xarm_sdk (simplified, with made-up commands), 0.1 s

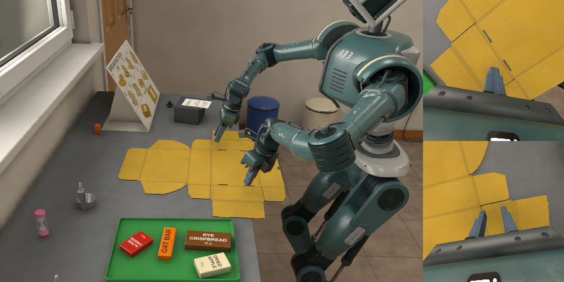R 477 -154 43, 34 -2 -94, 0 -100 2, 33. L 383 152 45, 28 -15 -95, -74 -66 -11, 0. Base. Camera 532 1256 761, -2 -89 -46, -100 0 4
right.set_servo_cartesian([476.5, -153.7, 42.8, 178.7, -19.6, 0.2])
right.set_gripper_position(251)
left.set_servo_cartesian([383.1, 152.0, 45.0, -173.2, -17.3, -50.2])
left.set_gripper_position(0)
base.move(0.0, 0.0, 0.0)

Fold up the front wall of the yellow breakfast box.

right.set_servo_cartesian([464.6, -119.7, 43.1, 178.7, -14.6, -0.3])
right.set_gripper_position(499)
left.set_servo_cartesian([324.2, 121.7, 42.3, -172.5, -10.2, -69.4])
base.move(-0.2, 0.1, 0.0)
